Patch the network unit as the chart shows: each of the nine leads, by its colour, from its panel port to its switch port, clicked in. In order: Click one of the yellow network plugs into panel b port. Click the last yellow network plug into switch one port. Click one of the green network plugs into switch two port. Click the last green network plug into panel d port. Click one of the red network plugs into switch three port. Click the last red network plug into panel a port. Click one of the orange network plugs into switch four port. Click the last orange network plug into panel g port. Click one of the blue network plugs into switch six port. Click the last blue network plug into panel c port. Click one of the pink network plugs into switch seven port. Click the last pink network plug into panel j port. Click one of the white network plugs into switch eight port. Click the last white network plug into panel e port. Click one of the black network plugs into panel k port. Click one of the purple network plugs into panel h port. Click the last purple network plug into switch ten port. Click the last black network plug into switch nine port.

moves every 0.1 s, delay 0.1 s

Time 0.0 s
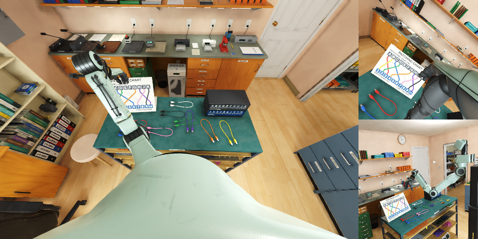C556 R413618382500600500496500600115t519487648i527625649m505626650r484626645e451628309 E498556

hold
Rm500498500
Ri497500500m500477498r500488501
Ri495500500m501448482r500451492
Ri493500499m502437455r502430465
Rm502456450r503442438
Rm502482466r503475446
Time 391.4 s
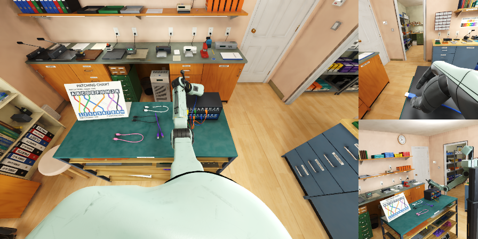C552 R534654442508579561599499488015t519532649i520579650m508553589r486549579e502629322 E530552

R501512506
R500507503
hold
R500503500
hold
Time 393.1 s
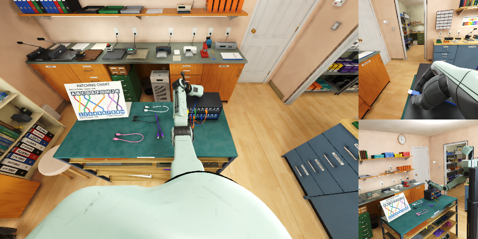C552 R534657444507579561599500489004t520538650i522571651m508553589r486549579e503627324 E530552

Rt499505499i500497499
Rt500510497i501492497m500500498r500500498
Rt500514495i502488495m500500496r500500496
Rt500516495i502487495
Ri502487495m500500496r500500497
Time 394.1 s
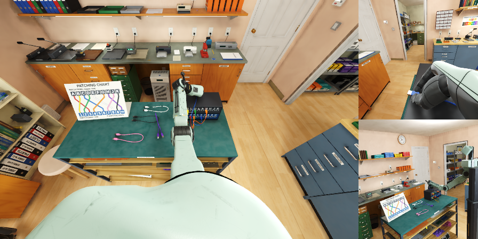C552 R534657444507579561599500488001t520540649i522568650m508553581r486549572e503627324 E530552

R499483494500499501500t501514496i502489496m500500497r500501497
R497482483t502509498i501492498m500501497
R495487472i501493498m500501499r500501498
R493494463499499501500t502510497i501491497
R493499457499499502500t502512497i502488496
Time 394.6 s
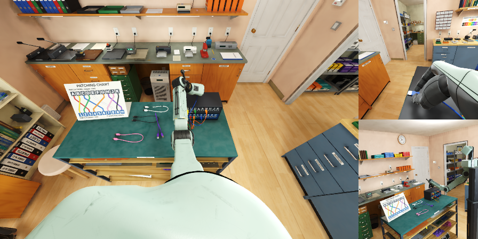C552 R533650437506579561599501489002t519541649i521569651m508554576r486551568e502633320 E530552

R493501454499499502500t502513496i502487495m500500499
R492501451499499502500t502514496i502486495
R491500450499499502500t502515495
R491500450499499502500
R492501451498499502500
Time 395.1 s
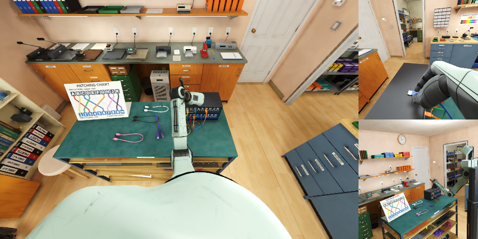C552 R528650411502580560600504492001t519541649i522568650m508554576r486551568e502649301 E530552

R492501451498499502500
R491501451499499502500
R492509457499499501500
R495525475499499501500
R498536493
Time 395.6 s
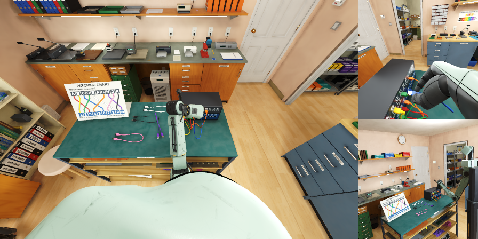C552 R524652385498580560600507494001t519541649i522568650m508554576r486551568e501659282 E530552

R499536506t503513497i502488496r500501499
R500529511t503512497i502490497
R500520510t503513496i502488496
R500513506t502514496i502487496
Rt502513496
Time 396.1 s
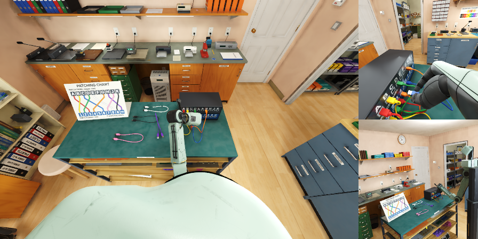C552 R523668386497581559600508494001t520541649i522569651m508554576r486552567e502662275 E530552

R500501501t501509498i501491497
Rt501507498i501493497m500500501r500499501
Rr500499502
Ri501493498m500499502
Rr500500502
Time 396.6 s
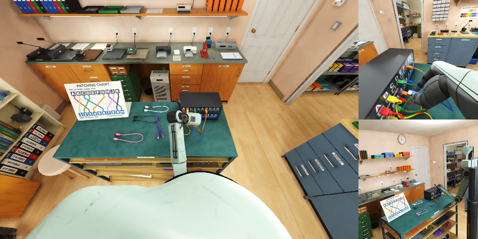C552 R523670387497581559600508494002t520540649i522569650m508554577r486551568e502662275 E530552

hold
hold
hold
hold
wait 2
R500500507500501499500
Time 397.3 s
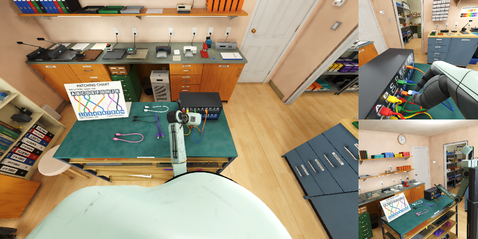C552 R523670387497581559600508494001t520541649i521569651m508553578r486551570e502662275 E530552

R499499515500502499500
R498499521501503498500
R498500523501503498500
R498500519501502499500
R499499513m500500501
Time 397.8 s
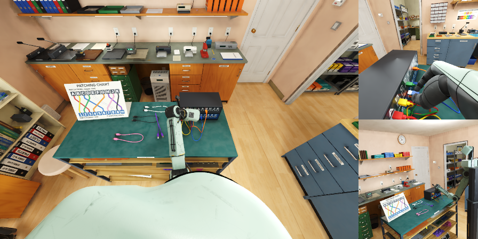C552 R523669397502580560599505490001t520541649i521569651m508553578r486551570e501659283 E530552

R500499506
Ri501492497r500499500
hold
hold
Rt502507499
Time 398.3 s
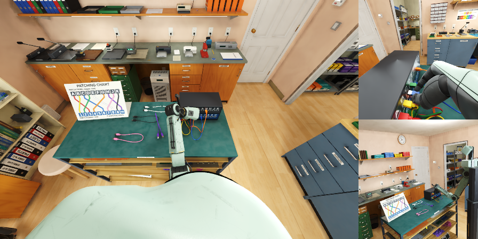C552 R522669399502580560599505490001t520541649i521569650m508553579r486550570e500658286 E530552

hold
hold
hold
hold
hold
hold
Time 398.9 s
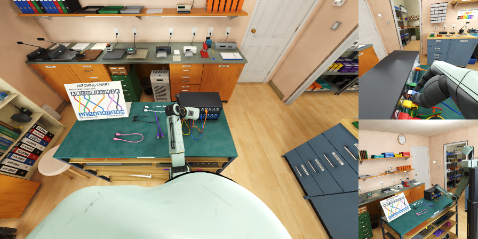C552 R522669399502580560599505490001t520541650i522569650m508553579r486550570e500658286 E530552

R500500502
R500501503
R500501503
R500500503t502508498i501491498
R499500503t502509497i501490497m500500499r500501499
R499501504t503510497i502489497m500501498
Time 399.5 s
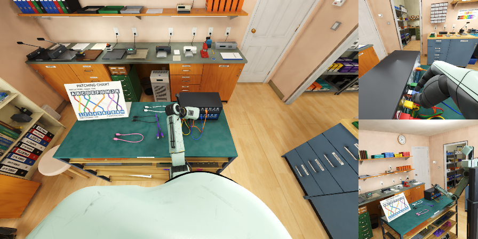C552 R523669400502580560599505490001t520541649i521569650m508553579r486550570e500657287 E530552

R500502504t502508498m500501498r500501498
R500502504t502509497i502488496
Rt503511497i502488496m500500499
Rt503512496i502487495
Rt503513496i502485495
hold
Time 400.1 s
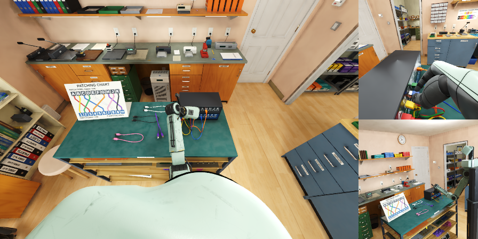C552 R522669402502580560599505490001t520542649i522569650m508554576r486552568e500657288 E530552

hold
R500501502
hold
hold
R501500503
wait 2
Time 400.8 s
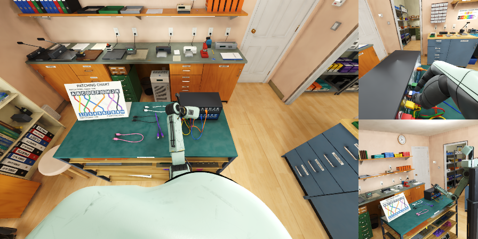C552 R523669402502580560599505490001t519542649i522568651m508554576r486552568e500657288 E530552

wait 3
R500501503
R500502504
hold
R499502505
R500502505
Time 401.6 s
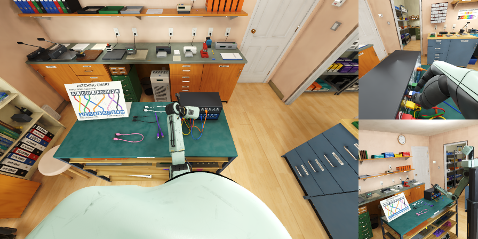C552 R523669402502580560599505490000t519542649i522568651m508554576r486552568e500657288 E530552

R500502505
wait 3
R500502505
hold
R500502505
hold
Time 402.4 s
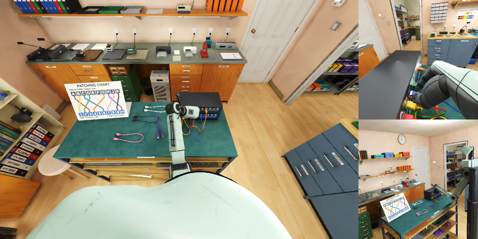C552 R523669403502580560599505490000t519542649i522568651m508554576r486552568e500656289 E530552

hold
R500502503t505513497
R500502502
R500502502
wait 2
Rt502507498i501493497
Rt499500500i500499500
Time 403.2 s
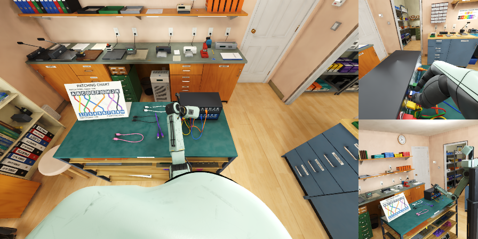C552 R523669403502580560599505490001t520542649i522568651m508554576r486552568e500657289 E530552

Rt500499500i500501500
R500502502
Rt501498500i500501500
Ri500502500
Rt500493500i499506500m500500501r500500501
Ri499507500m500501504r500498505
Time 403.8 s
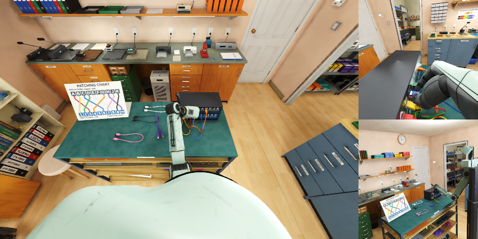C552 R523669403502580560599505490002t519541649i522570650m508554576r486552568e500657288 E530552

Ri499507500m500498508r500497508
Rt501493501i499508501m500499505r500497508
Rt501492501i499508501m500499507r500499506
Ri499508501m500500506r500500504
R500502501501501499500t500498501i500503501
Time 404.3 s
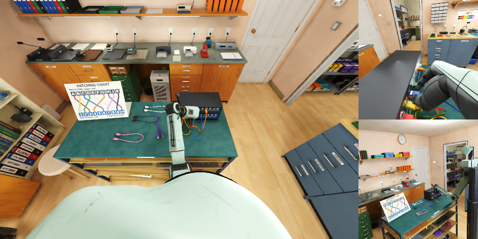C552 R523669403502580560599505490002t520540647i521571649m508553586r486548578e500657288 E530552

R500502500502500498500t500504500i500497500m499500500r500500499
R500503499503500498500t500509498i501493498m500500496r500500496
R500504497505500497500t500509498i501492498
R500504496505499497500t500506498i501494498m500500496r500500496
R500504496504499497500t500504499i501496499m500500496r500500497
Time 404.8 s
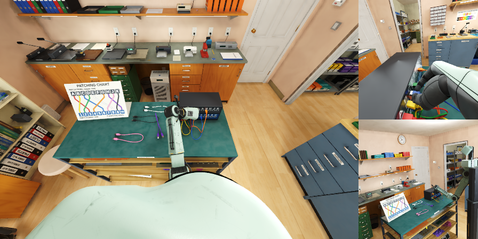C552 R522670402505576565600502490000t521543647i522570649m508553585r486548575e500658285 E530552

Rt499502500i500498500m500500496r500501497
Rt498500500i499500500m500500496r500501497
Rt497499500i499501500r500501498
R501503498500500500500i499502500m500500501r500501500
Rt497498500m500500503r500500502
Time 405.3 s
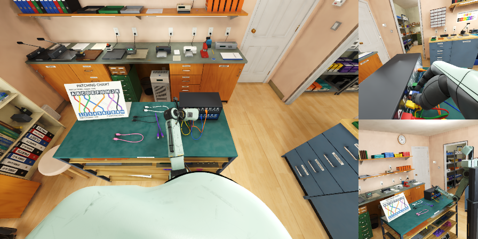C552 R522670401506573568600500491000t522542648i522570649m508553579r486550571e500659282 E530552

Ri500503501m500500504r500500503
Rt497498501m500500504r500499504
Rt498505499i501496499
Rt499516495i502485495m499500500r501500500
Rt500527489i504474489m500500497r500501497
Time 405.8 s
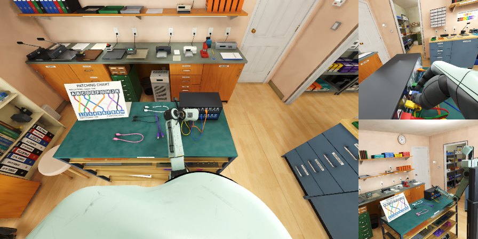C552 R523670401506573568600500491000t522543648i522570649m508553584r486549575e500659282 E530552

Rt501529487i505473487m500500496
Rt502528488i503476488m500500496r500501497
Rt502521491m500500496r500501497
Rt503522490i504477489r500501497
Rm500501497r500501497
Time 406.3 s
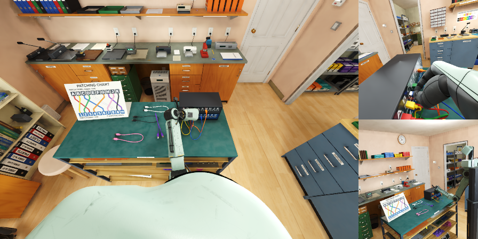C552 R523670401506573568600500491000t520551646i523564647m508553579r487551570e500659282 E530552

Ri504477489
R500499500t498496502i497505502m500499512r500497511
R500491499t499508498i499493498m500499510r500497509
R502486496500501502500t502520492i503481491m500500504r500499503
R505485493500501507500t500497502i499503502m500501504r500500503
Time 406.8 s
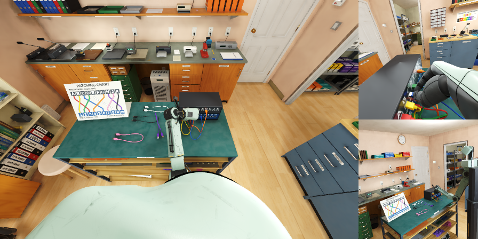C552 R523667400506573568600501491000t520551646i523565648m508552586r487548577e500659282 E530552

R507488492500501511500t500498503i497502502m500500504
R508492493500501514500t499498502i494501501
R507496495499501512500t500501500i499496500
Rt500505498i500494498
Rt502518493i503483493m500500497r500500497
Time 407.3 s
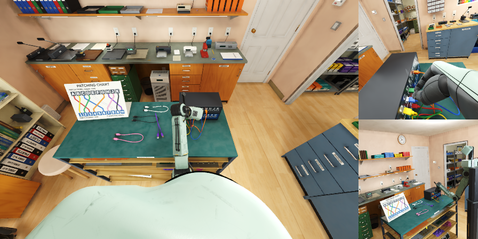C552 R525663397492573567597520489000t520549649i522565651m508552590r487548580e503659283 E530552

Ri503484493m500499496r500500496
Rt501510497i501492497m500500496
Rt500502500i499499500m500500496r500500497
R501500500501500500500t500502499i500499500m500500496r500500497
Rt501502499m500500496r500500497
